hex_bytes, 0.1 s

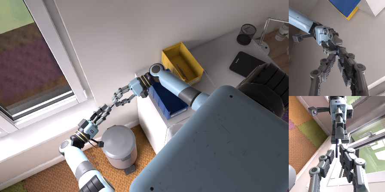R -142 991 505, -83 32 -46, -51 -78 37, 12. L -174 985 472, 62 -3 79, -61 62 50, 6. Camera 1171, -1 88 48, 100 2 0

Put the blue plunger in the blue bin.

806808825800800800E26800800800800800800FFF
